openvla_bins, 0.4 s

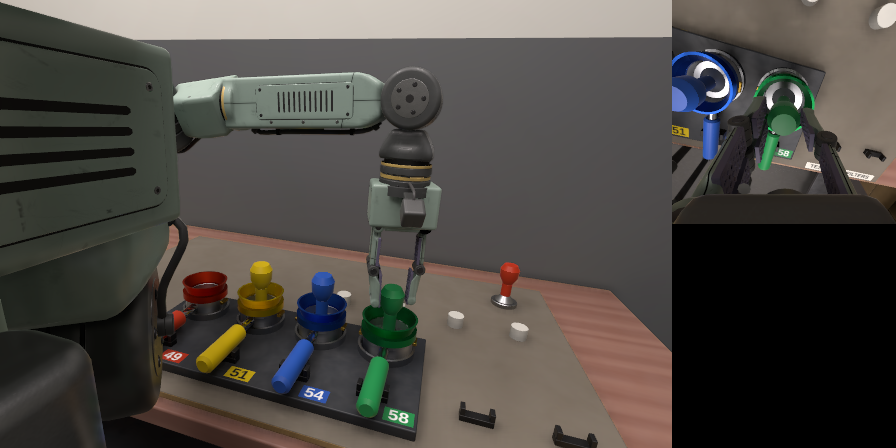R 79 89 497, -5 96 27, 100 6 -1, 36. Base. Camera 336, 6 -96 -27

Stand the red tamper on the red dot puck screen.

128 121 126 128 128 128 100 128 128 128
